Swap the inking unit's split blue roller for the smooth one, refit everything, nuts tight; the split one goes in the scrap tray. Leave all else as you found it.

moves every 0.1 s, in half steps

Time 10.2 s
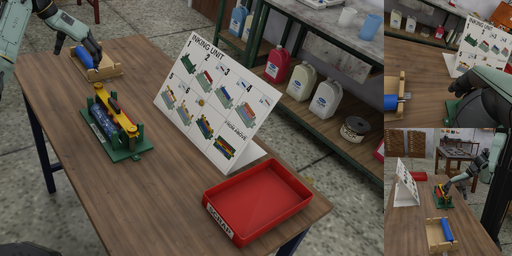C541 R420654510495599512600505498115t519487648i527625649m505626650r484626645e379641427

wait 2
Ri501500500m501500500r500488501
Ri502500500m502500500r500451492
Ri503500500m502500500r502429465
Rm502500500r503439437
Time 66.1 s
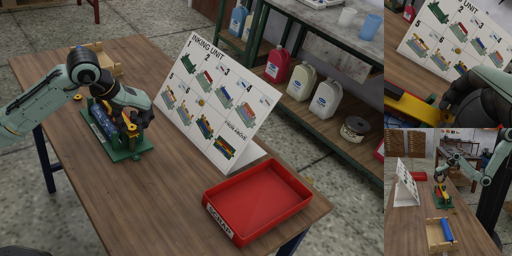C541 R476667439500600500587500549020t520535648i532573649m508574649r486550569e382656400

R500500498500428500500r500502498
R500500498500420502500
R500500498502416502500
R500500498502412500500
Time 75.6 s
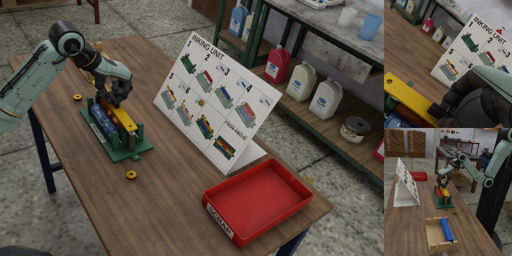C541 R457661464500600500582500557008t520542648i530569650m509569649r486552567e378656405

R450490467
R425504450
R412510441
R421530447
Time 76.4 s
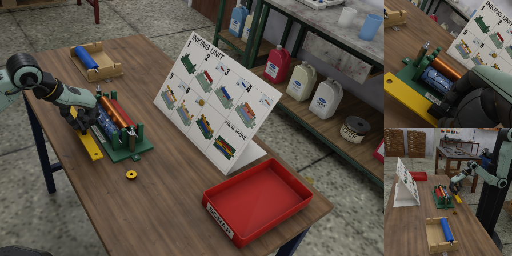C541 R435681449499600500582501557008t520542648i530569650m509569649r486552567e348658386

R500556500
R500538500
R500528500
R500518500
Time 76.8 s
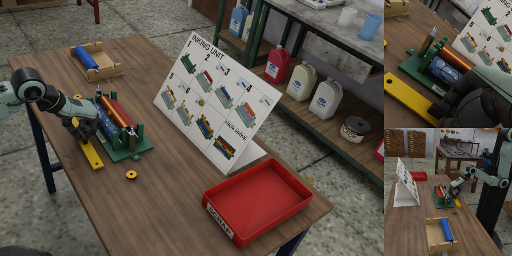C541 R435689449499600500583501556008t520542648i530569650m509569649r486552567e345658384

hold
hold
hold
R500500500t501513496i499493498m499493497
Rt500501500i500499500m500499500
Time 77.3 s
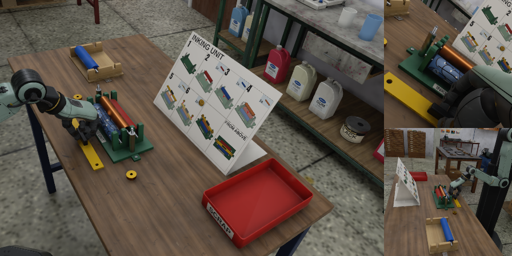C541 R435690449499600500583501556008t520542648i530570650m508569649r486552567e344658383

Rt500499500i500501500m500501500
hold
Rt500500499i500501499m500501499
R500496500t500502500i500499500m500499500
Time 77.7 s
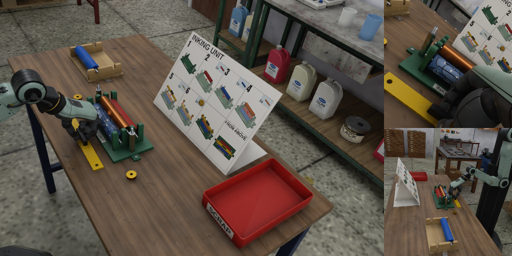C541 R435690449499600500583501556013t520539648i530571650m509571650r486552567e344658383

R500478500t500498500i500503500m500503500
R500456500t500498500r500500501
R500436500t500494500i500506500m500507500r500498503
R500428500t500498500i500502500m500502500r500497507
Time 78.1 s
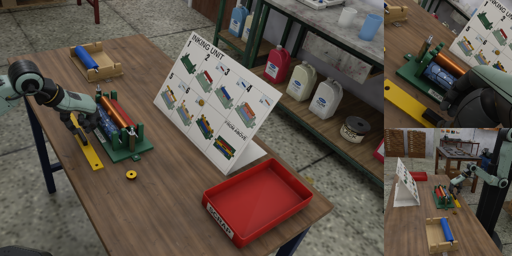C541 R435681449499600500583501556018t520537648i530574650m509574650r486552568e347658385

R500436502t500496500i501504500m500504500r500497508
R502454502t500494500i501506500m500506500r500498508
R502476500t500491500i501510500m500510500
Rt500489500i500511500m500511500r500500503
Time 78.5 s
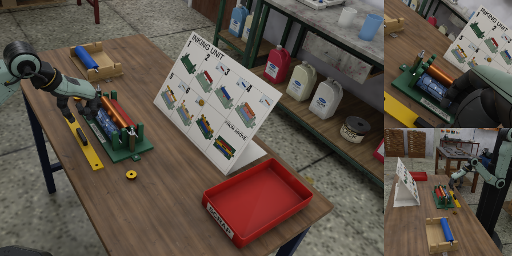C541 R435671449499600500583501556032t519530648i531581650m509581650r486548578e352659388

Rt500489500i500511500m500511500
R498500500t500489500i500511500m500511500r500500501
Ri500507500
R500500500i500504500
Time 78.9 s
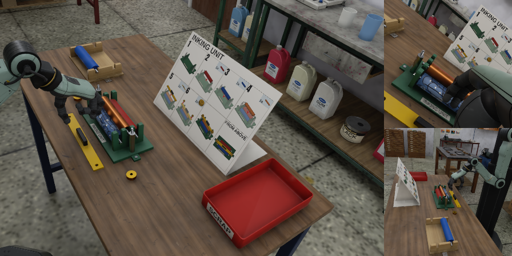C541 R435671449499600500583501556058t519518648i531595650m509595650r486548579e352659388

Rt500496501i499506501m499495498
Rt500488502i496515502m498479487
Rt500478501i493523500m498463466
Rt500475498i493523498m500464450
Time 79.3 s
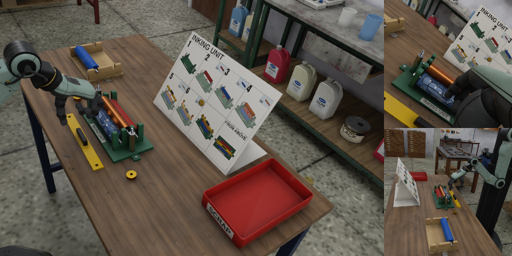C541 R435671449499600500583501556068t519505650i527610652m507573635r486548579e352659389

Rt500482497i492515497m501481458
Rm501493474
hold
Rm500499495
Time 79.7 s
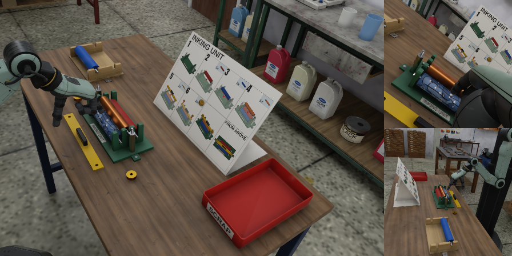C541 R435671449499600500583501556082t519487647i520625648m508553592r486548579e352659389

hold
hold
R514496509t500506501i500494501
R529494518t500509501i500491501
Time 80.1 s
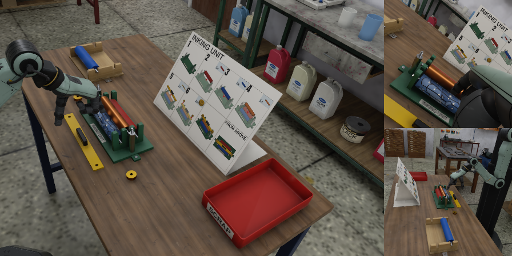C541 R437670450499600500583501556078t519490648i519621649m508553589r486548579e354659389

R538494524t500512501i500489501
R538496524t500511500i500490500
R538498524t500511500i500489500
R538500522t500511500i500489500
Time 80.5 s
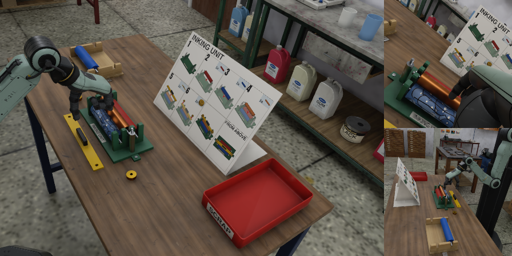C541 R446670456498600500582502557057t519504649i519607650m508553589r486548579e363659395

R538502522t500510497i500489494
R536504524t501511491i501489489
R536506524500500498500t502511484i502490484
R536508524t502509483i502493488
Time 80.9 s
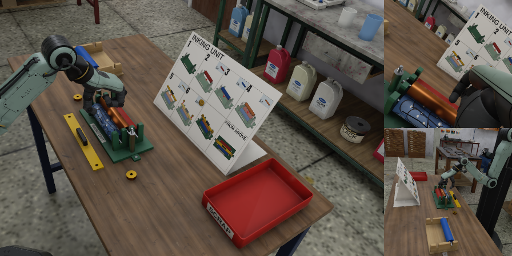C541 R454671461499600500582501557034t521519637i521592636m508553589r486548579e370658400

R534510521t501504490i501497492
R529510518t501504494i500501500
R516506510500500498500t501506497i500499502m500500499r500500499
Rt500500499i500499499m500499500r500500501
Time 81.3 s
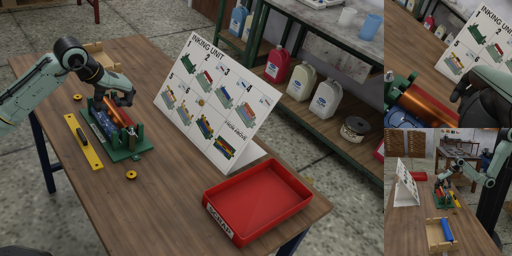C541 R459673464499600500582501557027t522525628i522591634m508553589r486548579e374657403

Rt499500502i500497498r500500501
Rt500505501i501492496m500500498r500500498
Rt501514497i502486495m500500496r500500496
Rt502516494i503484493
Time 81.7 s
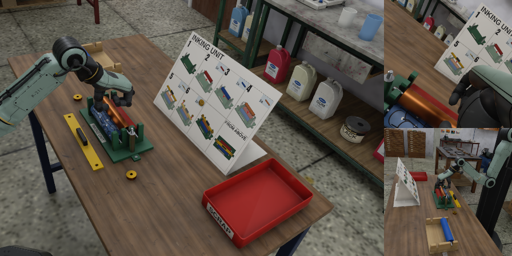C541 R459672464500600500582500557014t522533628i523579628m508552586r486548577e374657402

Rt500494500i499506501m500500502r500500502
Rm500500503
hold
Rm500500502
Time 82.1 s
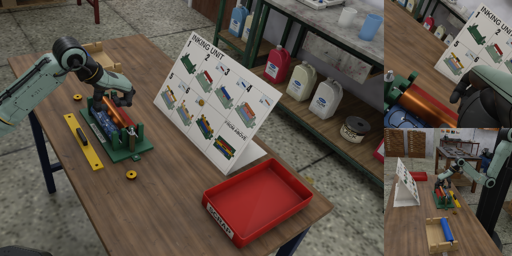C541 R459672464500600500582500557026t522525629i522588630m508552589r486548579e374657402

Rm500500501
hold
hold
R500516500
R502530500
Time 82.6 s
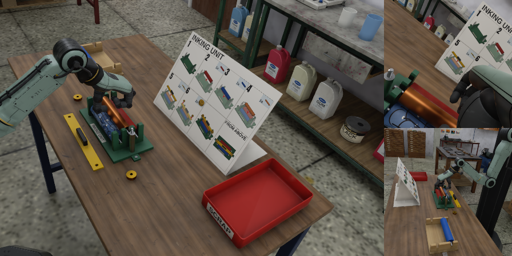C541 R459675464499600500582501557027t522524629i522588630m508552590r486548579e373657402

R502534498
R500530498
R498528500
R498526500
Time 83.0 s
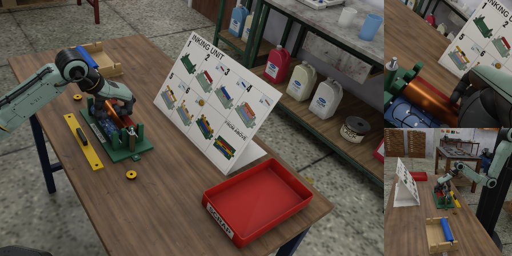C541 R459681464499600500582501557027t522524629i522588630m508552590r486548579e371658400

R500514500
hold
Rt500502500i500499501
Rt500505500i500496501
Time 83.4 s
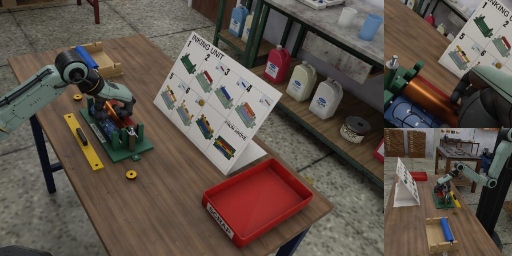C541 R459682464500600500582500557026t522525629i522587630m508552589r486548579e370658400

Rt500505500
R498506500t500505500i500496501
Ri500496501
Ri500495501
